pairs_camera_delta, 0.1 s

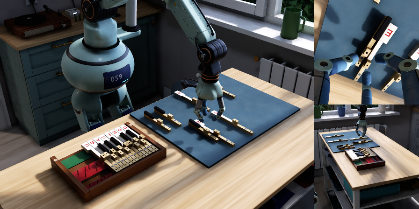R 181 42 1355, 1 85 52, 78 -33 53, 34, tips 0 -25 147, 21 13 146, -22 13 147. Base. Camera 837, -1 -85 -52

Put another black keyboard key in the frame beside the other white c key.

position x=+1 y=+0 z=+1 rotation rx=-0.1 ry=+0.0 rz=+0.1 grip=+1 thumb thumb_x=+0 thumb_y=-1 thumb_z=+0 index index_x=+1 index_y=-1 index_z=+0 middle middle_x=+0 middle_y=+0 middle_z=+0 | base forward=-1 left=-12 turn_left=+0.0
